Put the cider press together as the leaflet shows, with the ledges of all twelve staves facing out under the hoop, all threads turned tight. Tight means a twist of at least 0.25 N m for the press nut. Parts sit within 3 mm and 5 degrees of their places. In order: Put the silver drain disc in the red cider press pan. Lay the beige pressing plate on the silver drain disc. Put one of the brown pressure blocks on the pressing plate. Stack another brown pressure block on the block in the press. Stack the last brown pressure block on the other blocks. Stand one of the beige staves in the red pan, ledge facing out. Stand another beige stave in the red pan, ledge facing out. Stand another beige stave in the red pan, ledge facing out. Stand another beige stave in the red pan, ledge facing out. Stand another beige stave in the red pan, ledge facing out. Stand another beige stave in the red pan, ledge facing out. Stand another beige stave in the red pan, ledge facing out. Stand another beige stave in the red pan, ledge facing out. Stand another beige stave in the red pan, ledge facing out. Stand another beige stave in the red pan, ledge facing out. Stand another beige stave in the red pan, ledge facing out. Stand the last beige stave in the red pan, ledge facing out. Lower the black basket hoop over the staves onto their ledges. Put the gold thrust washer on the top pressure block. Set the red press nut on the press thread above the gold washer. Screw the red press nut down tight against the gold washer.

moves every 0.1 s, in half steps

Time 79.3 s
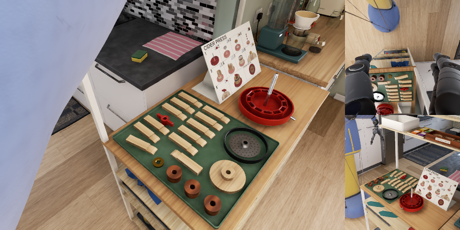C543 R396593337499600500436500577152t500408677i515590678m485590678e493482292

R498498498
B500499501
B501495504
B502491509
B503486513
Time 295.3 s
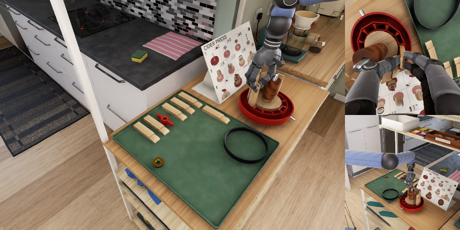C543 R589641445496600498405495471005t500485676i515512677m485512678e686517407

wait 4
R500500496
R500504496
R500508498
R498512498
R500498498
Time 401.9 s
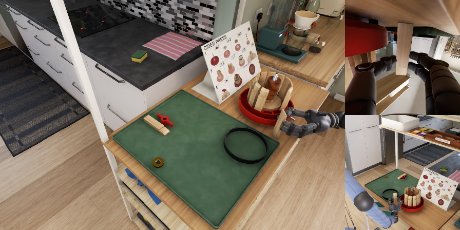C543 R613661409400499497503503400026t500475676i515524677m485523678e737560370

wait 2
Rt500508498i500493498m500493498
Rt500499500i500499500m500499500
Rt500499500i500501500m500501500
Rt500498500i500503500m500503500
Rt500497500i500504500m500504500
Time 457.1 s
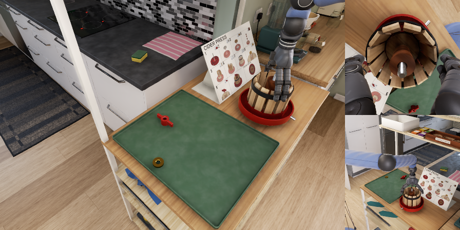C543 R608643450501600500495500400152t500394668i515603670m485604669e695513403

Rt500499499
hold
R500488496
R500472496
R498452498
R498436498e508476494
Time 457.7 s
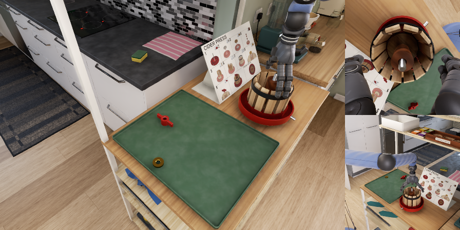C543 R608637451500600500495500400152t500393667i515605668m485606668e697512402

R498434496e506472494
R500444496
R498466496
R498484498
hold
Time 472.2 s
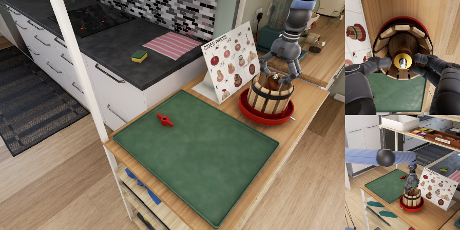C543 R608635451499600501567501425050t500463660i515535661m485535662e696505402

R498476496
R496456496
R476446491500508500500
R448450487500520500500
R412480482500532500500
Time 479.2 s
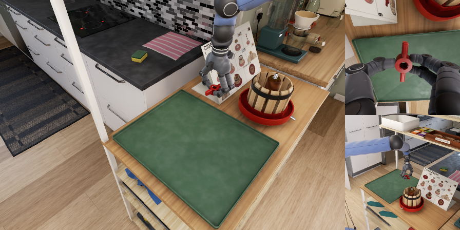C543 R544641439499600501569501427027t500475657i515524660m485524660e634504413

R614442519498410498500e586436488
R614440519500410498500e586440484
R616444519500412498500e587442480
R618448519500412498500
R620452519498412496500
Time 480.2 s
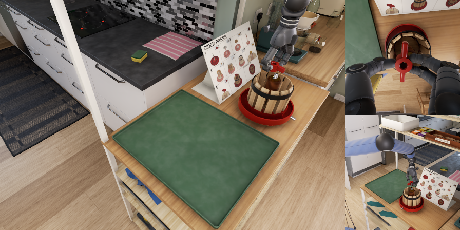C543 R603621450500600501576500565027t500475657i515524660m485524660e686483400

R550510505500466498500e548552497
R520514500500484498500e518540504
R502504498500494498500
hold
hold
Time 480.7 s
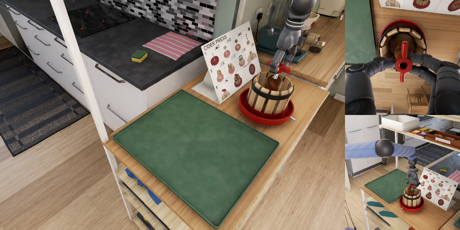C543 R608624451500600501568499573027t500475657i515524660m485524660e693490400

hold
hold
hold
R500500498500500498500e496516506
R500502496500500496500e496524508
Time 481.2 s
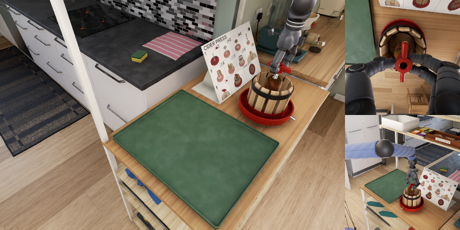C543 R608625450501600501568499573027t500475657i515524660m485524660e693491400

R500504496e494524508
R500502496502500496500t500512495i500487494m500486493e498522506
R498502496e500524506
R498504494e500526506
R500506494e500526506
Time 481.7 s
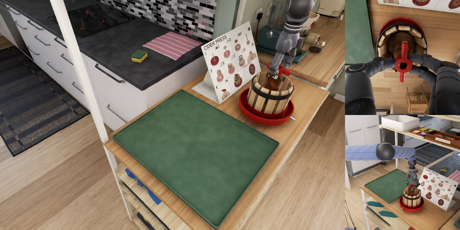C543 R608627450503600501568497573027t500474658i515524660m485524660e693496401

R500506496e498526506
R498504498
R498504498
R500504496
R500494496
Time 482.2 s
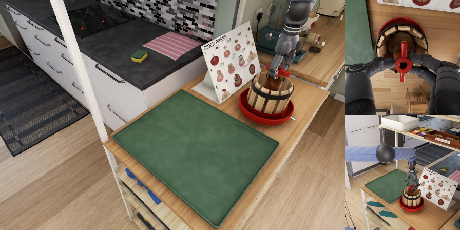C543 R608628450503600502568497573027t500474658i515524660m485524660e693499402

hold
hold
hold
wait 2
R500494496500508500500
R498496496500542500500
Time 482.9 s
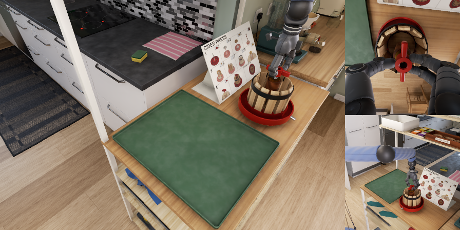C543 R608628450503600501570497572027t500474658i515523660m485523660e693499402

R498496496500578498500
R498496496502598500500e494520506
R498496496502602500500
R500496496502602500500
R500496496500602500500e498520504
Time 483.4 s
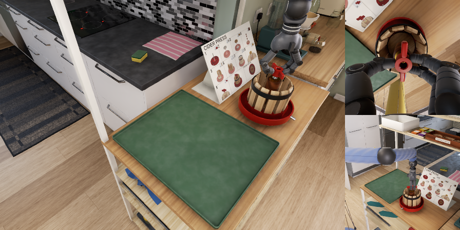C543 R608629451504600499600496498027t500474658i515524660m485523660e694503402

R500496496500602500500
R500496496502602500500
R500496494502602498500
R500496494502602498500e506518500
R498496494500602500500
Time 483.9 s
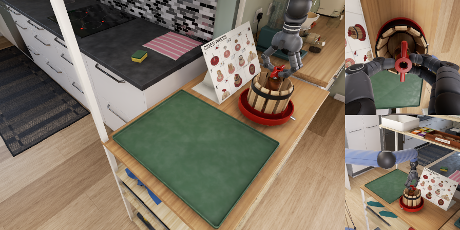C543 R608629451501600497559496419027t500474658i515523660m485523660e696508402

R498496494502602500500
R498496494502602500500e508518498
R498496494500602500500
R498496494500600500500
R498496494502600500500e506518498
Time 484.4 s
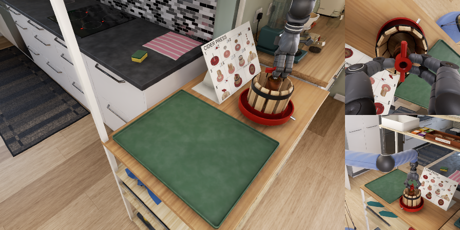C543 R608629451498600497471496404027t500473658i515523660m485523660e700512401

R498496494502598498500
R498496494500598500500
R498496494500592500500e506514498
R498496494502562500500
R498498496t500511496i500491495m500490495
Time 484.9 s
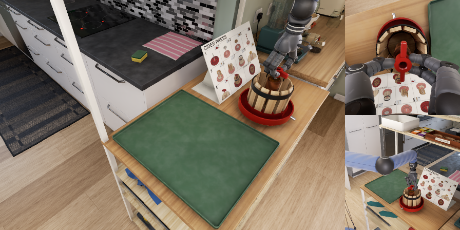C543 R609629451497600499413497451027t500473658i515523660m485523660e702515400

R498498496500504500500t500504498i500496498m500496498
Rt500499500i500501500m500501500
Rt500498500i500502500m500502500
Rt500497500i500504500m500503500
Rt500496500i500504500m500504500
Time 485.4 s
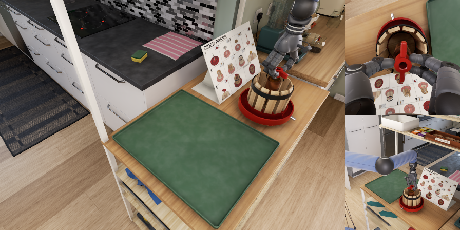C543 R609629451497600499411497455032t500471658i515525660m485525660e702515400

R498496496t500491503i500512503m500512503
Rt500488511i500519516m500519516
Rt500477518i500523517m500523517
Rt500475514i500526512m500526512
Rt500474507i500525504m500525504
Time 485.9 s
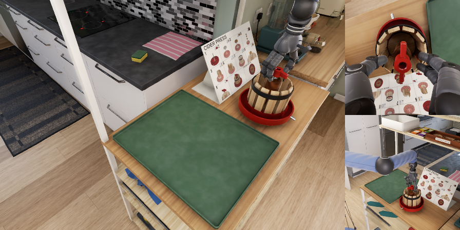C543 R608629450497600499411497455084t500446675i515552677m485553677e702515400

Ri500518501m500518501
Rt500491499
R494494496500500498500t500496499
R490492492t500498500e486486506
R488490492502500496500e480478508
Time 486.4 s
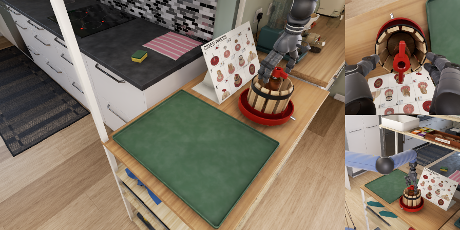C543 R608629450497600499411497455119t500428677i515570678m485570678e701514400

R488488492502500496500e480480508
R488488490500500496500e480480508
R488490490e478482507
R488490492500500498500e482482506
R490490492e486482504
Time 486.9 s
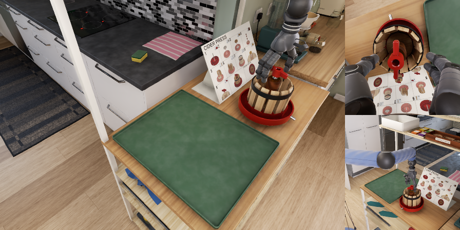C543 R605627449500600500411500455120t500428677i515570678m485570678e696508402

R490488492
R488488492
R488490492
R488490492
hold
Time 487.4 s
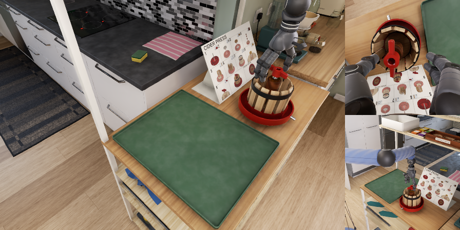C543 R602625447500600500411500455120t500428677i515570678m485570678e695506402

hold
hold
R504496486
R509498474
R507498460
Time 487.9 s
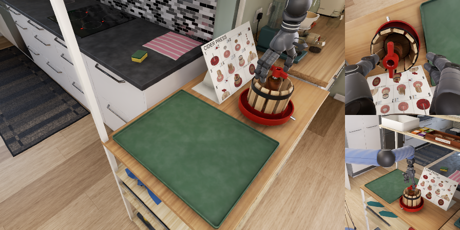C543 R603625445500600500411500455120t500428677i515570678m485570678e696506402

R499496450
R479496443
R461498445e484498508
R443498459e458494517
R433498476500500500500e447494521
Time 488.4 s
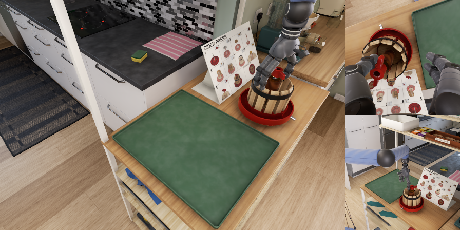C543 R598625434500600500411500455121t500427677i515570678m485570678e694505403

R430498502t500502500
R437498524
R453496547t500502500
R473496559t500502500
R498498564
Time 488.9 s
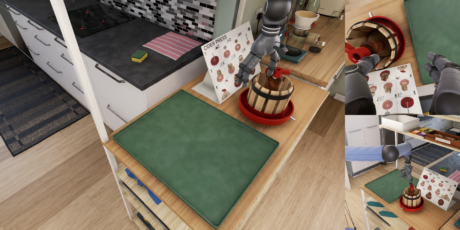C543 R583625439501600500411500455120t500428677i515570678m485570678e679505408

R521498561e494502502
R543498549t500499500e518498494
R557496533
R568496508t500498500
R568498486
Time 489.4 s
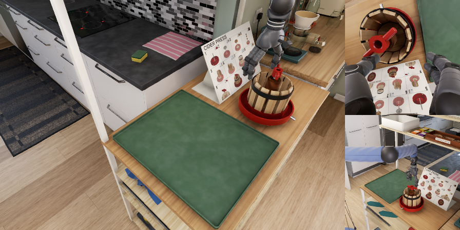C543 R593625453500600500411500455118t500430677i515570678m485570678e685505406

R559498461t500497500
R541498445
R518498432e538506485
R496498428e518502492
R472498435e496496502
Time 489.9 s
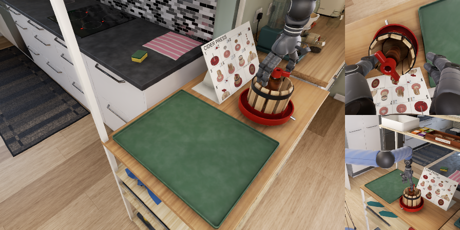C543 R602626439500600501411500455121t500427677i515570678m485570678e698506401

R453498447
R437498466
R430498488t500502500
R434498514
R443498535t500503500
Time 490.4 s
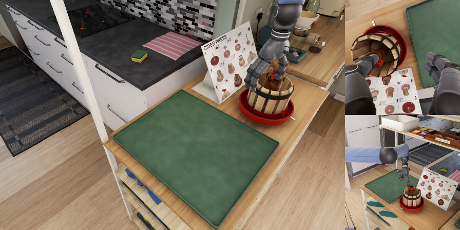C543 R588626434501600500411501455121t500426676i515570678m485570678e686505406

R461498551e454498515
R482498562e468496509
R508496564
R531496559
R551496541
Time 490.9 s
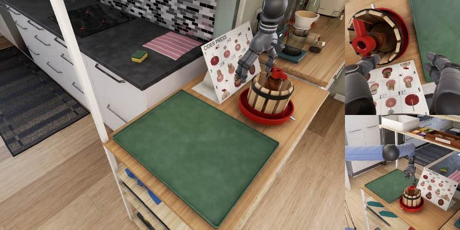C543 R584626448500600500411500455118t500430677i515570678m485570678e679505408

R563498524
R568498498t500498499
R565498476e561506479
R551496453e555500479
R534496437t500498500
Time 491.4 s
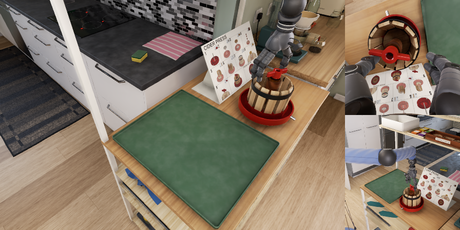C543 R601626448500600500411500455119t500429676i515570678m485570678e693505403

R510498428
R486500430
R461500441
R445498455t500501501
R435498476e447494521
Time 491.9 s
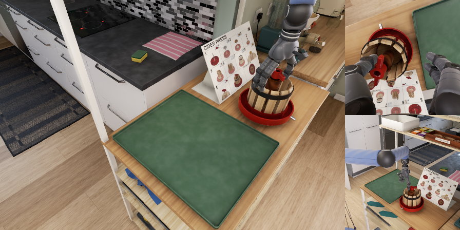C543 R597627433500600501411501455122t500426676i515570678m485570678e694506403

R430498498t500502501
R435498524t500503501
R451498543
R473496559t500503500
R492496564e474498507
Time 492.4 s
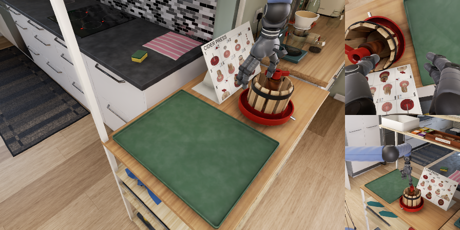C543 R583627439501600500411500455120t500428677i515570678m485570678e679505408

R519498560
R539496553t500499500
R557498533t500498500
R568498514t500497499
R568498488
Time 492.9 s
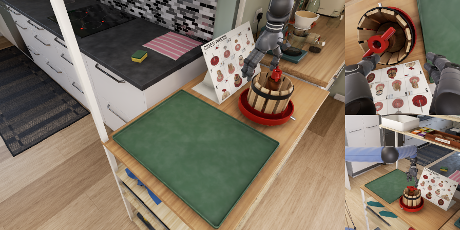C543 R593627453500600500411500455118t500430677i515570678m485570678e685506406

R561496465t500497499e559506479
R543496445e555504479
R524498433t500498500e542504483
R498500428e518504492
R476498433
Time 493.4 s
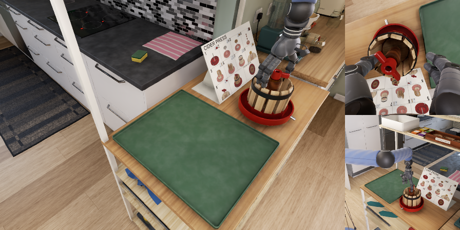C543 R603628440500600501411500455122t500426676i515570678m485570678e697506401

R453498447
R439498462t500502500
R432498486
R434498508t500503501e437496522
R445498527e446496519
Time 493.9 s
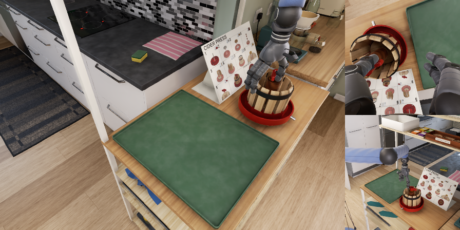C543 R588628433501600500411501455121t500426676i515570678m485570678e686506406

R461496535t500503501e460496513
R479498531e472506509
R489496524e484504506
R498496512
hold
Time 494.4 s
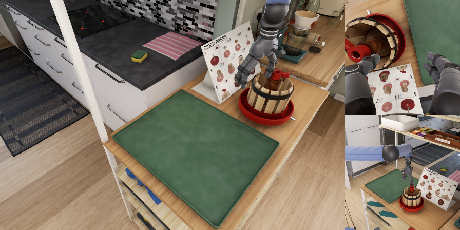C543 R583628441500600500411500455118t500430677i515570678m485570678e679505408

Rt500499499
hold
R498498498
R498498502t500498500
R498498506
R498496508
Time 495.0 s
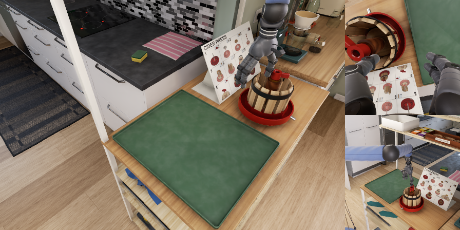C543 R582628441500600500411500455119t500429677i515570678m485570678e678505408

R500496508
R500496508
R500498508
R500498508
R502498506t500498500
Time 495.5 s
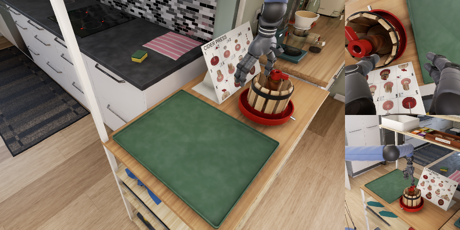C543 R582628445500600500411500455119t500428677i515570678m485570678e678505408

R504496506
R504496508
R504496508
R504496506
R504498506
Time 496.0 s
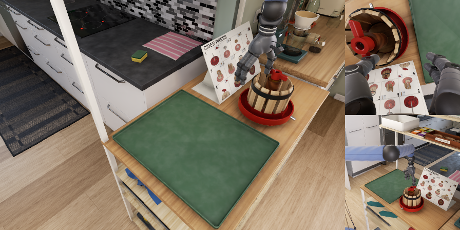C543 R583628447500600500411500455119t500428677i515570678m485570678e678505408

R506498508
R506498508t500498499
R508496506
R510496506t500496499
R510496506
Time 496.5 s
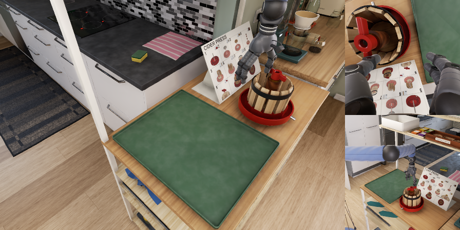C543 R585628450500600500411500455116t500432677i515570678m485570678e678505408

R510498506t500493499
R512498506
R512498504t500491498
R514498504t500490498
R516498504t500488498
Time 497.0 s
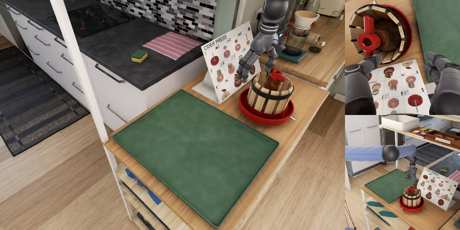C543 R586628451500600500411500455114t500434677i515570678m485570678e679506408

R518498506t500486498
R518500506t500484497
R498498496t500482497
Rt500480496
R500498496t500481496
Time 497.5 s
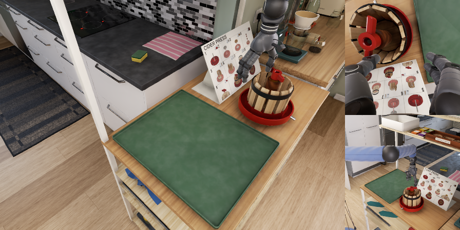C543 R586628451500600500411500455118t500430677i515570678m485570678e679506408

Rt500484496
hold
Rt500483496
R506496498
R500486494t500483496
R496470490
R498438486
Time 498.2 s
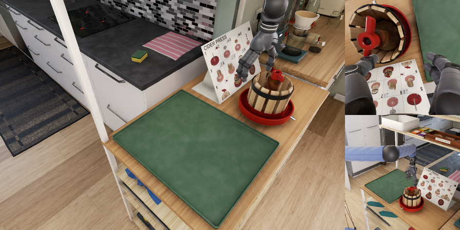C543 R585627451500600500411500455122t500426676i515570678m485570678e680505408

R505414478e510460490
R513418446t500494498e520440482
R518440408t500510502e539448477
R523460387t500513503e549476477
R525470383t500511503e551494479
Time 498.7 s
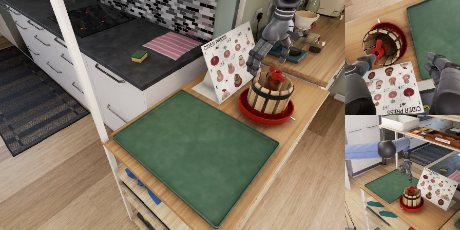C543 R589610434500600501411500455125t500422675i515570678m485570678e689494402

R523474389e543482479
R521476396e533470479
R516480418e524476483
R509486442
R505492470
